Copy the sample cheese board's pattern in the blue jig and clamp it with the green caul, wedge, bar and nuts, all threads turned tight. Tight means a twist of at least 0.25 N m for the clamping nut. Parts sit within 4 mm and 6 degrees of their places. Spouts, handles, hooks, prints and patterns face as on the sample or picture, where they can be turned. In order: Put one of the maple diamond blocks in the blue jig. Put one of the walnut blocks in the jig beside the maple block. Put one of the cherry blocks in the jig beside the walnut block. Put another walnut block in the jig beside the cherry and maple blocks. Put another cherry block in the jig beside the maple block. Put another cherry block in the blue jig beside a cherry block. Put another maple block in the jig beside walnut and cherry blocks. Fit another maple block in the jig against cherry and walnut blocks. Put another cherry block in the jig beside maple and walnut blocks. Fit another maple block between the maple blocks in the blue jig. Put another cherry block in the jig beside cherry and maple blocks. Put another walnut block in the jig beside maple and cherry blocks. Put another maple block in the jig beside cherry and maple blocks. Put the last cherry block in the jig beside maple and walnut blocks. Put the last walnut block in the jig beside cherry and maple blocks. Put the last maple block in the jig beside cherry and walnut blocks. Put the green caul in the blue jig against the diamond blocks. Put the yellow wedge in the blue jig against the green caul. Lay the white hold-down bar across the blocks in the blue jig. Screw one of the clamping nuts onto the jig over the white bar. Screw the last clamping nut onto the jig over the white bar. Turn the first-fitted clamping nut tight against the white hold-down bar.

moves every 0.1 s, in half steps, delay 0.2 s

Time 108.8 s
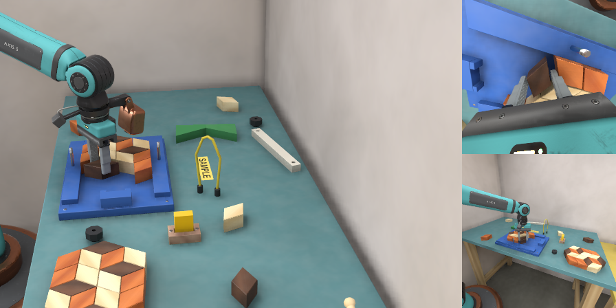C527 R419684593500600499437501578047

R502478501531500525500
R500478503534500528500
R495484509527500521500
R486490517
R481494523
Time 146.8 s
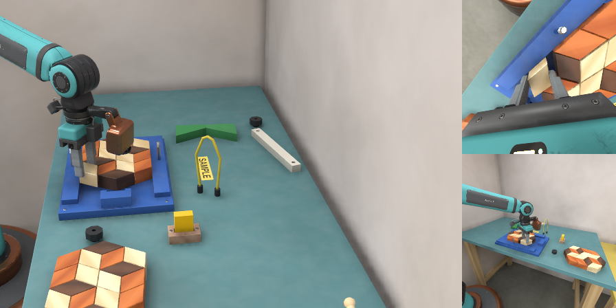C527 R413681582500600500537500593041

hold
R498506501503500501510
R498506501503500503506
hold
hold
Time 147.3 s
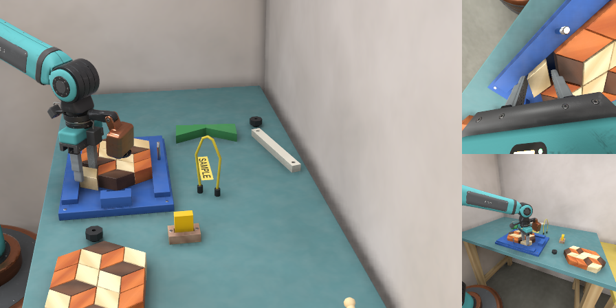C527 R413683582501600500537500593046

R496494501502500499500
R500488500513500495500
R504482499526500490500
R510478494537500485500
R517480493539500485500
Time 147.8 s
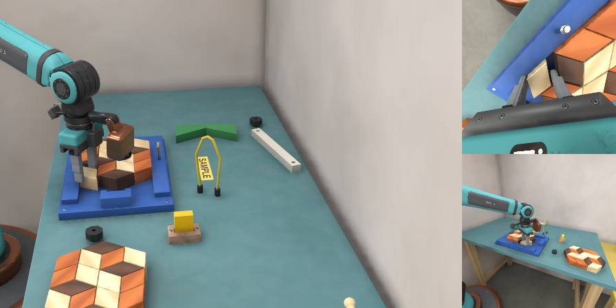C527 R413683582501600503537497593047

R514484503531500486500
R507490517
R500494528
R495496532
hold
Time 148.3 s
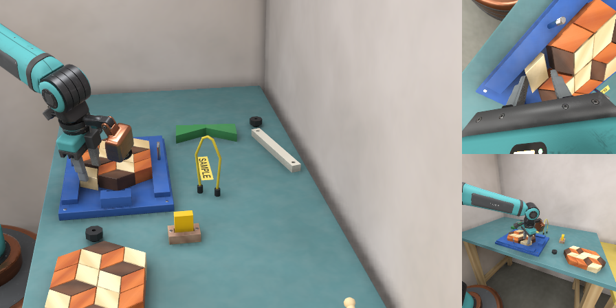C527 R415680583509597523535476590047

hold
hold
R497496503
hold
hold
hold
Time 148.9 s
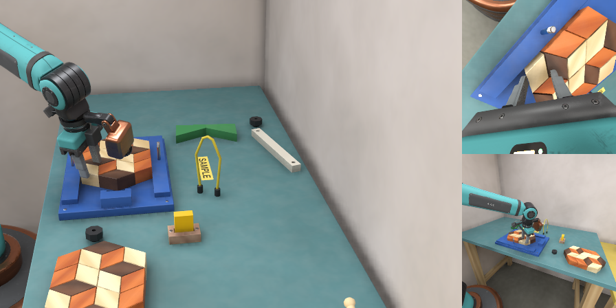C527 R415680586509597523535475590047

R498498501
R500494500
R507474497498496501500
R520452501496490500500
R541448540492476497500
R564456589488462496535
R580472633485452494500
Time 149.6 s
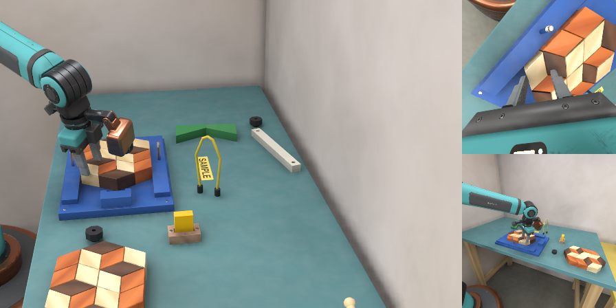C527 R416678586509597523534476591047

R588482656484448494500
R592490663483446495500
R591494665483444496500
R593500662484444497500
R593508661486444498500
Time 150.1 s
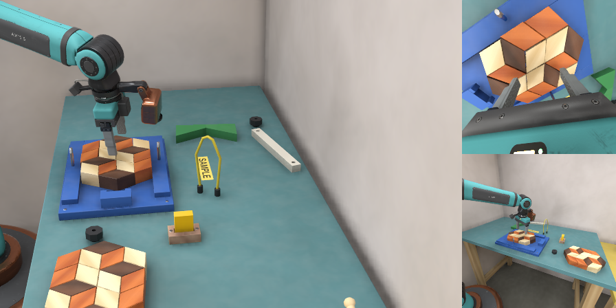C527 R430672607506599515507484599082

R593520656486444499500
R591532652488444500500
R587540646487446501500
R581542636489450501500
R567536614491460501500
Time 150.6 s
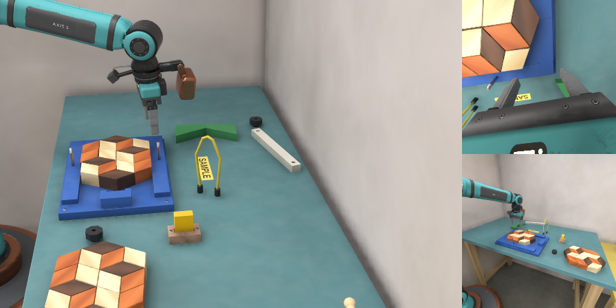C527 R450675639502600505467496594082

R551528588495468502500
R533518556497480501500
R519510534497488501500
R510504518500494500500
R503502509
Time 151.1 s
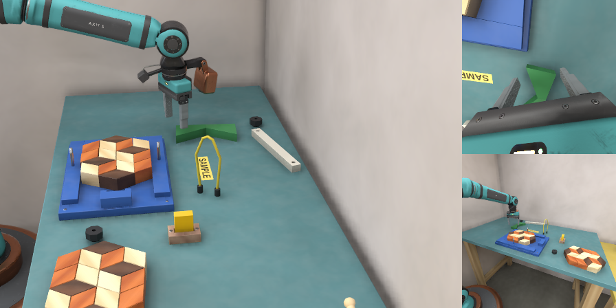C527 R461681657500600500447500585082

hold
hold
hold
R498514499
R498530499499500497500
R498542499
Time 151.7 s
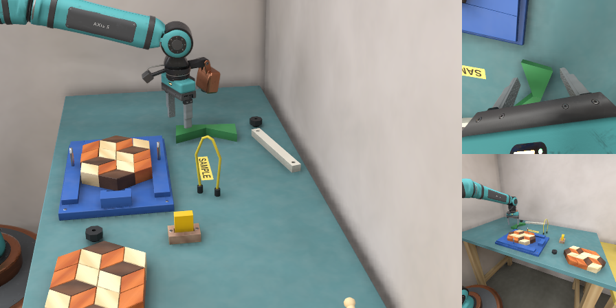C527 R462682659500600500444500583082

R497544501
R499530502
hold
hold
R497500501500500500470
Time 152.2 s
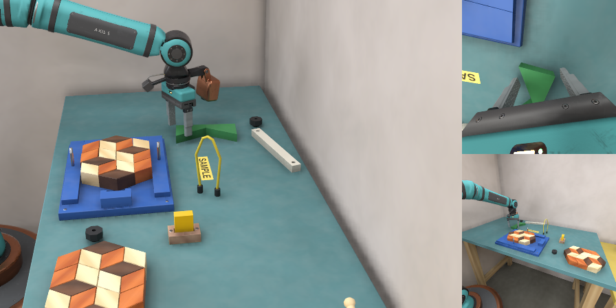C527 R462689659501600500444500583082

hold
hold
hold
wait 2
R497470491500508500500
R496440481500522500500
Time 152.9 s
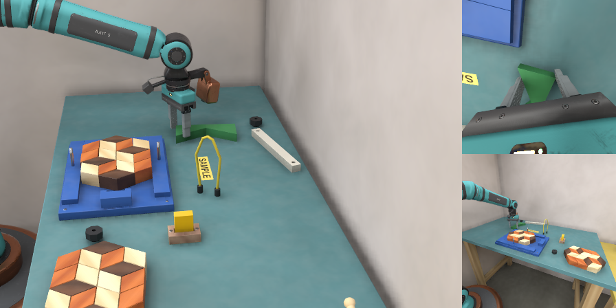C527 R462689659501600500444501583062

R493410457500546500500
R489396434501570498500
R486392417501586498500
R485392409500594500500
R485392408500598500500
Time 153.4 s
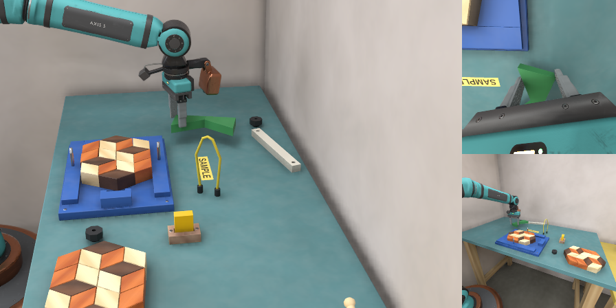C527 R461678653500600500466500594062

R485392406498598500500
R485392405498600500500
R485392405498598500500
R485394407500600500500
R486404405499598498500
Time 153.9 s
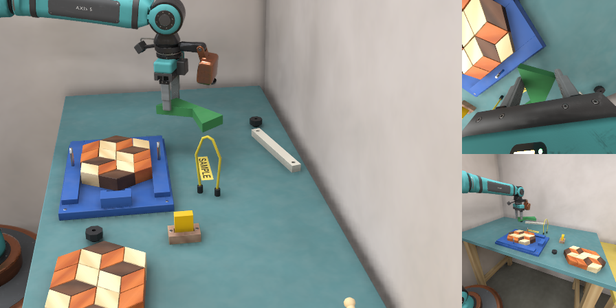C527 R459658635500600500529500596062

R486440406499600498500
R486482404497600500500
R486520406499600501500
R486544406499600502500
R485554406499598502500
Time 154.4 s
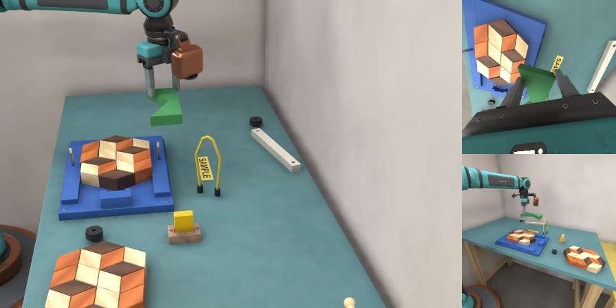C527 R456646616501600501585499553062

R483560405498598499500
R484562406498598499500
R485562404498600500500
R485564405498600500500
R486562405498598500500
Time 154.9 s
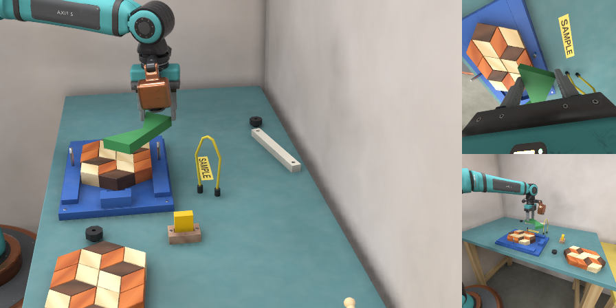C527 R454656600501600501600499497062

R485562411499594502500
R485556416498588501500
R487546430498574501500
R489534446498558501500
R493522464500538500500
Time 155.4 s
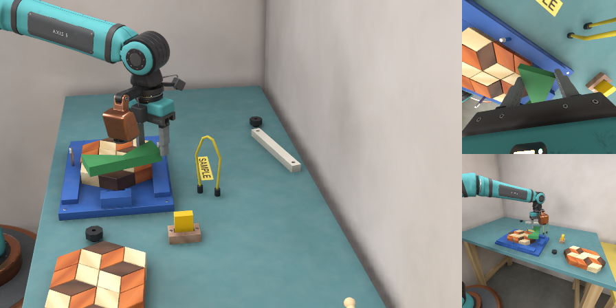C527 R452669582501600500579500439062

R496512479500524500500
hold
R495498496499506502500
R497496500
hold
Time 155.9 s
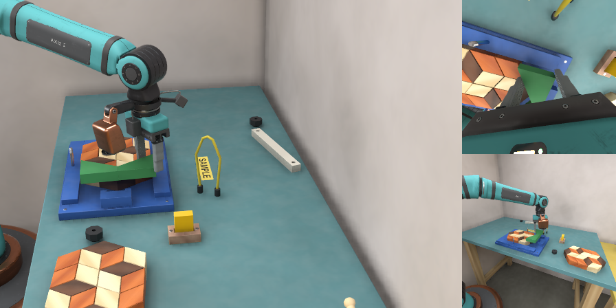C527 R451673576501600500563499422062

hold
hold
R496516502
R496534502502498501500
R497542500
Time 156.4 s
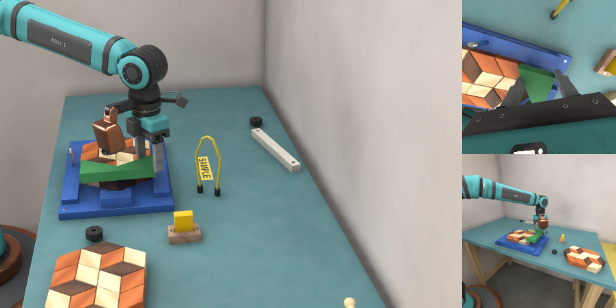C527 R451673576500600500562499422062

R498534499
R498522499
R497516497
R494510498
R491504498
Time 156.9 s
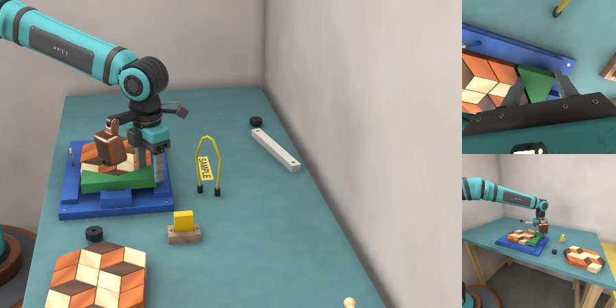C527 R451680576500600500563500422062

R487498497
R486496499
R487498500
R492502501
R494512501
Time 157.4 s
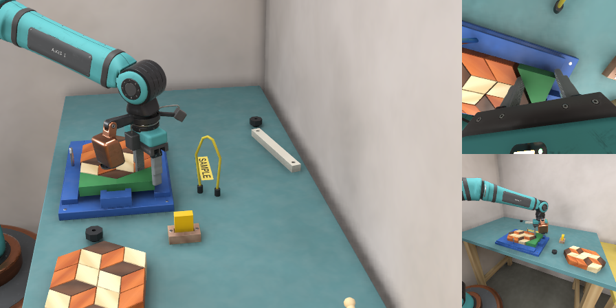C527 R450681576500600501563500422062

R497520500499500502500
R499520502
R500514500
R504504495
R509500489
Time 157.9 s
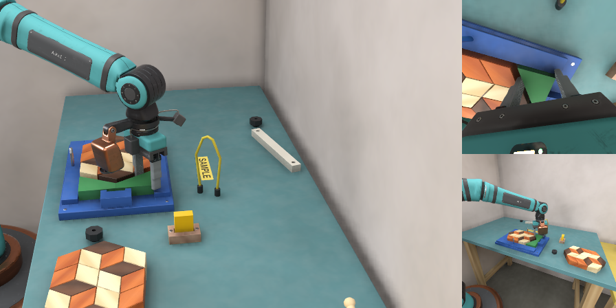C527 R449684575499600500563500422062

hold
hold
hold
R509498489501498498510
R507496491500500500509
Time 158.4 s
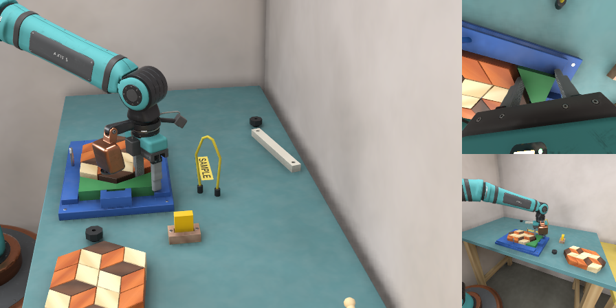C527 R450684575499600500563501422062

R500496497
R495490503
R493466505498500499500
R492438504498496499500
R482420493498478499500
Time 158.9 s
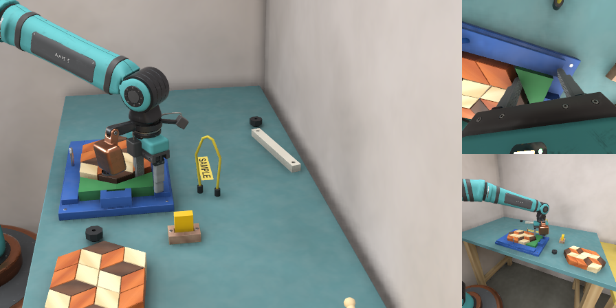C527 R450684575498600501562502422071

R470422483500454500500
R459442471501432498500
R451464465501416499505
R447484461500410497500
R445498460499406498500
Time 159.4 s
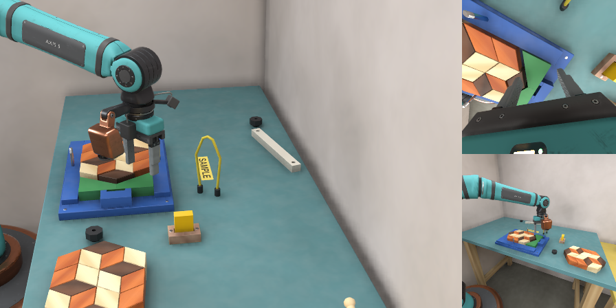C527 R446672572498600501579502438072

R443506458499406498500
R446514459499408498500
R452538464500422498500
R465560474500440498500
R478568484500462498500
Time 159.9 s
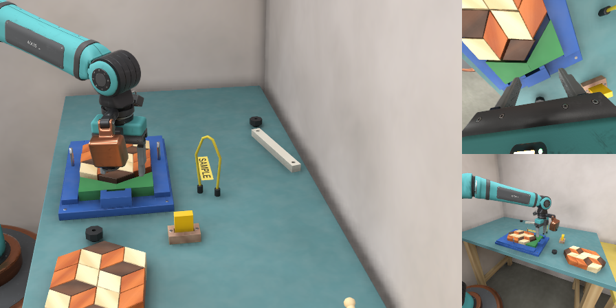C527 R437673564499600500600501494076

R486558495
R491536505
R494518515
R495504519
R495500521
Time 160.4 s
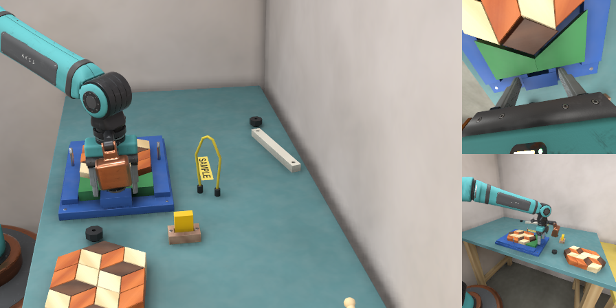C527 R433683562500600501599500516076

R496498515
hold
hold
hold
R498496502
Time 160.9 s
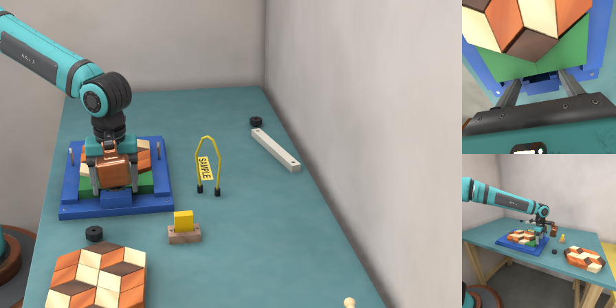C527 R433684565500600500599500516076

hold
R498492502
R498470498
R506446489
R532430467
R564430443
R595444422
R616464409500500500481
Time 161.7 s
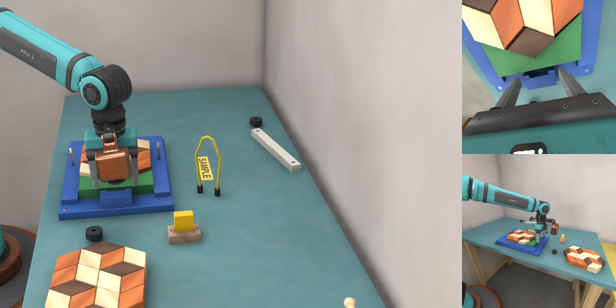C527 R434678564500600500599500516076

R625478402
R627488401
R621496404498502500500
R611502412
R588508429
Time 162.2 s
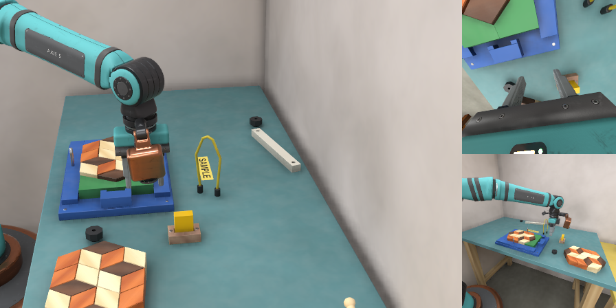C527 R454671547500600501599500516057

R567510448
R542508466
R525504480
hold
hold
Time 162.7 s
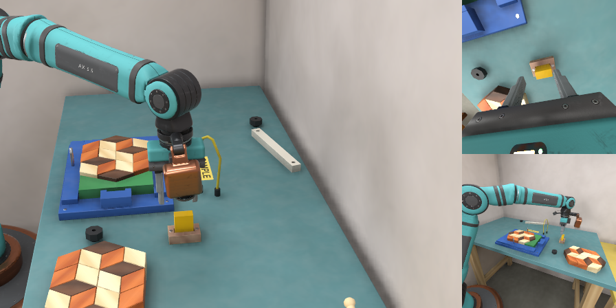C527 R471672534500600500599500515057

hold
hold
R498522502
R498544502
R498558502
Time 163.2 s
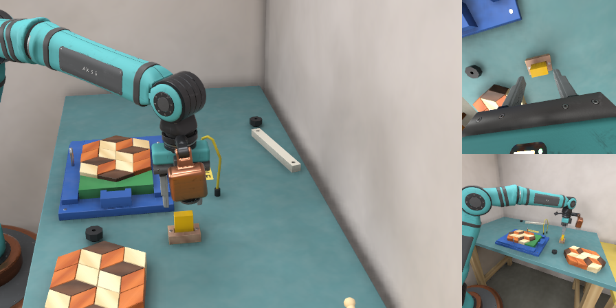C527 R473673533500600500599500515057

R498554500
R498536502
hold
hold
R498498502500500500470
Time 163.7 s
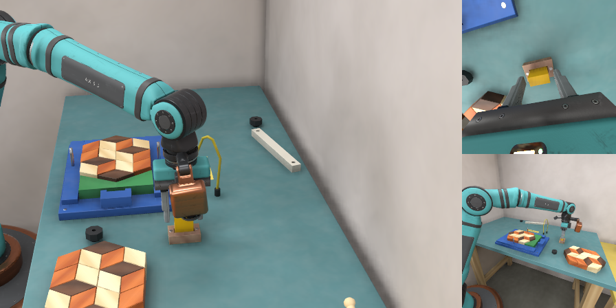C527 R473682532500600500599500515057

hold
hold
hold
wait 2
R498468500
R493438503
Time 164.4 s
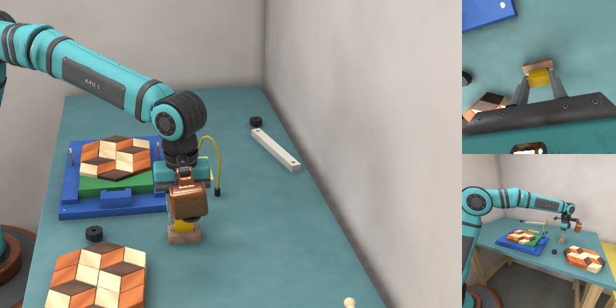C527 R473683533500600500599500515038

R470410522
R443404546
R408422573
R385446592
R369470604
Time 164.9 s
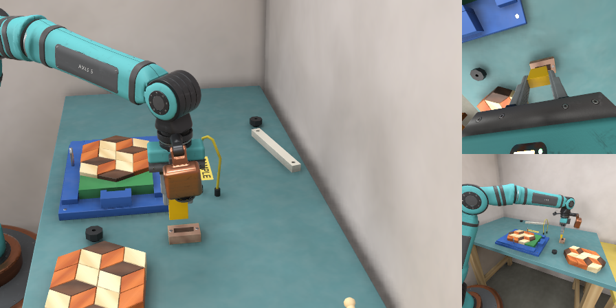C527 R469671536500600500599500515038

R362484609
R367494605
R376500599
R399504580
R424504561
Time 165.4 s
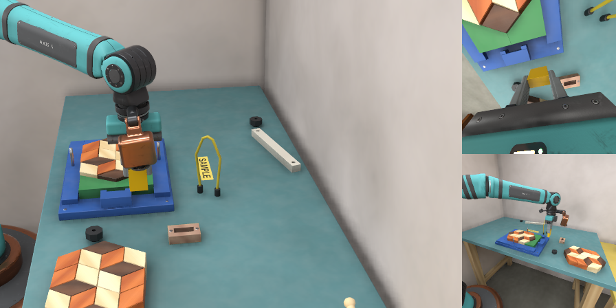C527 R445666555500600500599500515038

R450502539
R468500524
R482498513
hold
hold
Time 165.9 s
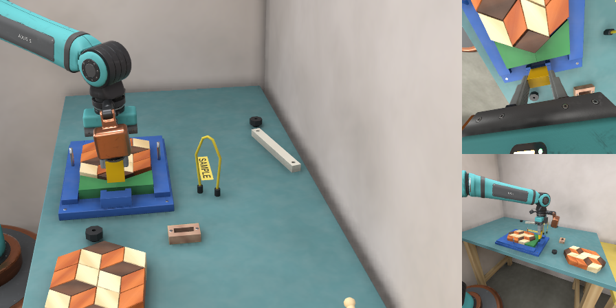C527 R433667565500600500599500515038

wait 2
R498514502
R498530502500498498500
R498542502
R498542502
R498536500
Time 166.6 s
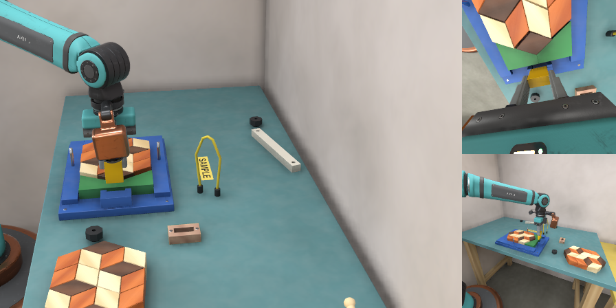C527 R432669565500600500599500515038

R498534500
R498532500
R498536500
R498534500
R498532500
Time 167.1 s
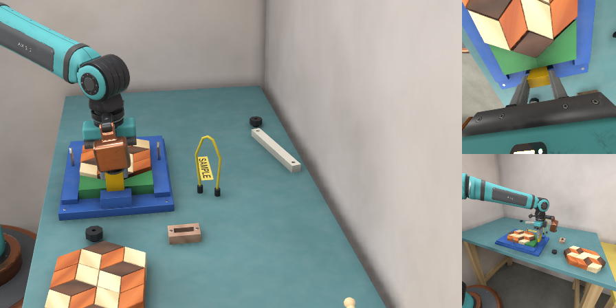C527 R433676565501600500599499516038

hold
hold
hold
hold
hold
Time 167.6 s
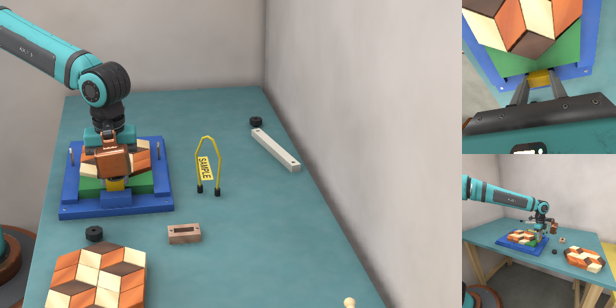C527 R433679565501600500599499516038

R498504502
R498500502
R498498502
R498498500500500500519
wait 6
R498496502
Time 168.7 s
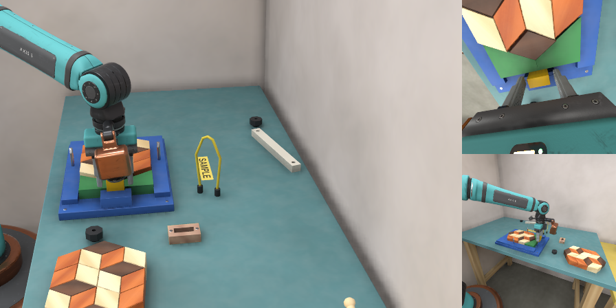C527 R433679565501600500599499516057

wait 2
R498466502
R503436505
R528412525500498500500
R561408550500496500500
R597424574500492500500
R622442593500490500487
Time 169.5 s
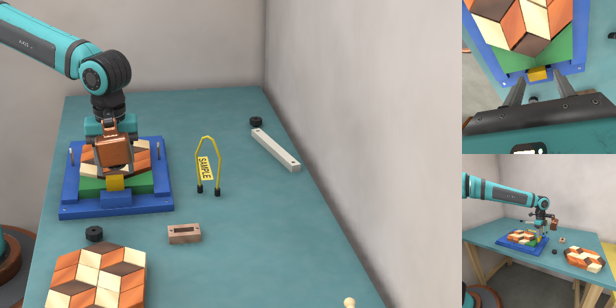C527 R436669568501600500599499516057

R634456603500490500500
R640466608500490500500
R641470609500490500500
R642472609500490500500
R643476609502490499500
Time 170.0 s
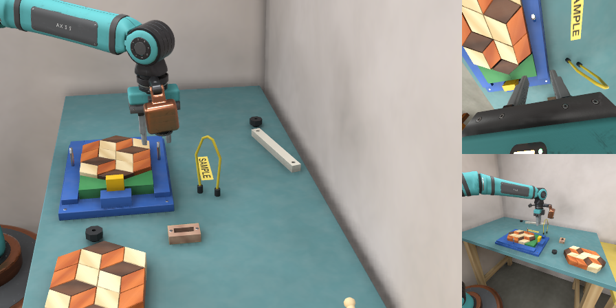C527 R458661584500600499598500522044

R644482610502488499500
R643496610502488499500
R642514608501488498500
R636540605500490500500
R632562600501490498500
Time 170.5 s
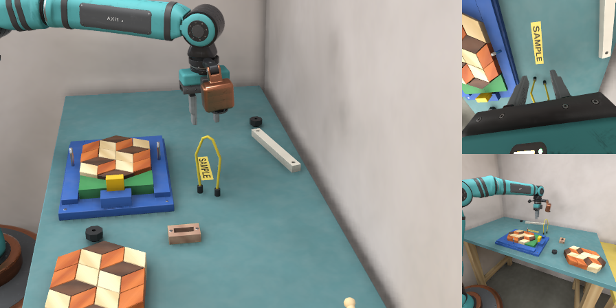C527 R485657604500600500596500529044

R626578596501492498500
R625586593501492498500
R618586591501492498500
R609582585501492498500
R591568571500492500500
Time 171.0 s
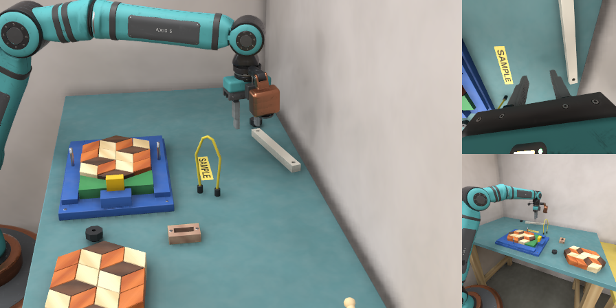C527 R510670622500600499594500535044

R568552552
R544532535
R526518521501498498500
hold
R504502506
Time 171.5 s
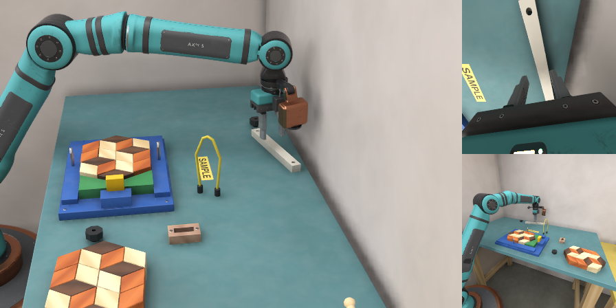C527 R526682634500600499592501539044

hold
hold
hold
R497520501
R500540500502500501500
R500554500
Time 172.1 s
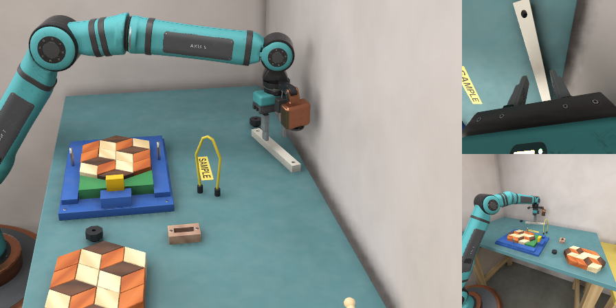C527 R527683635500600500592500539044

R500552500
R497534501
hold
hold
R497498501500500500470
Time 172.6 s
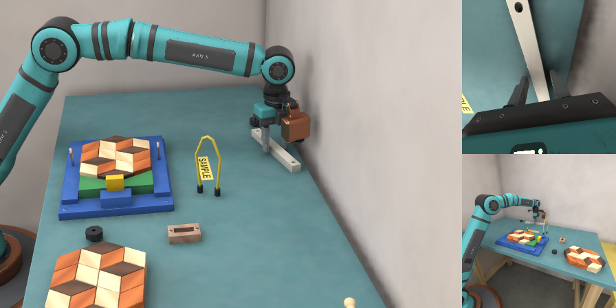C527 R527692635500600500592500539044

hold
hold
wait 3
R483472495500494500500
R462448488500486500500
R419428476499470497500
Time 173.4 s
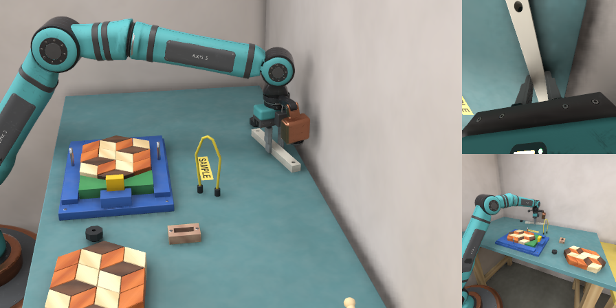C527 R527692635500600500592500539025

R380424466499456497500
R349428454498446499500
R335432450500440500500
R330438448500438500500
R326442449500436500500
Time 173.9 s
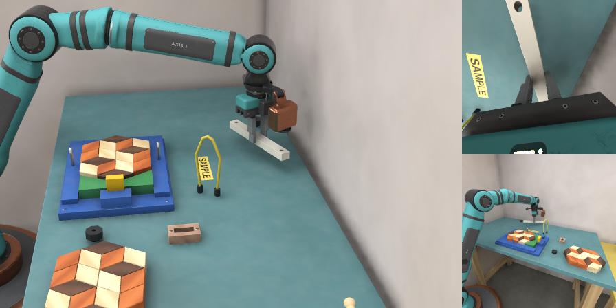C527 R510680629501600500581499559025

R326446449499436501500
R324448448499434501500
R325452447498434501500
R322458446498434501500
R322470445500434500500
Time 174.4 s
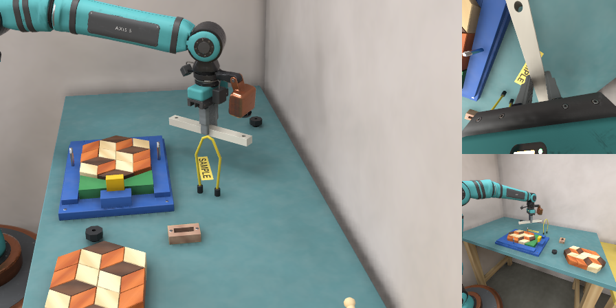C527 R481671620501600500553499585025

R321484447500434500500
R325498447500436500500
R334508452498438500500
R360510459498448500500
R391512469498458500500
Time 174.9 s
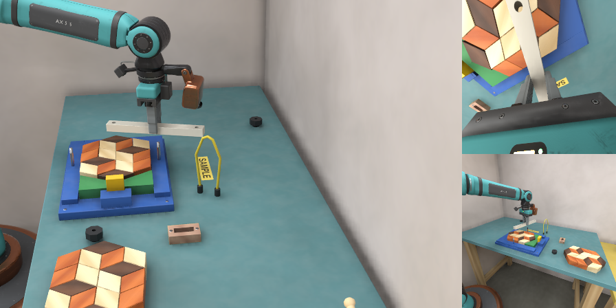C527 R448666610501600501512499599025

R427510478500474502500
R457510488500484502500
hold
R490502499
hold
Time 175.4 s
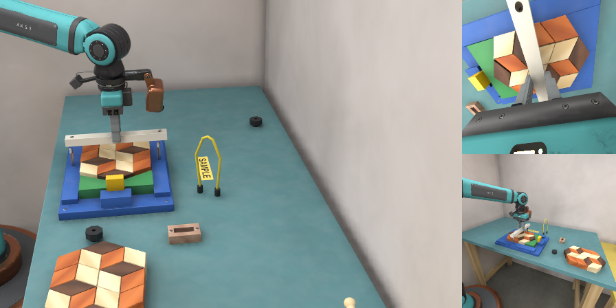C527 R427669604500600500486500599025

hold
hold
hold
R498504502
R498510502
R498514502
